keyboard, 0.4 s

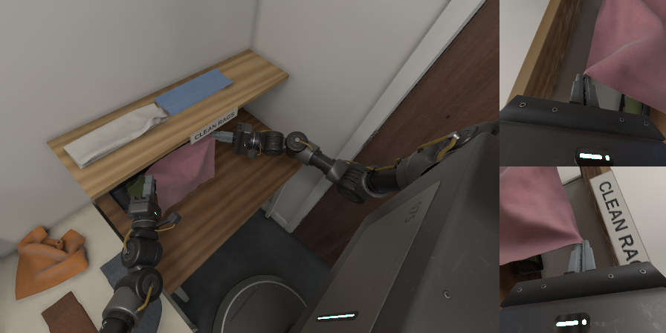R -40 624 548, -100 -4 5, 4 -99 10, 2. L -214 632 360, -13 -4 99, 10 99 5, 2. Camera 868, 11 82 56, 99 -13 0

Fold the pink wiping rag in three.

R> d15 f34 s14 k2 q1 l2 x2 L> d15 f34 s14 k2 e1 l2 x2
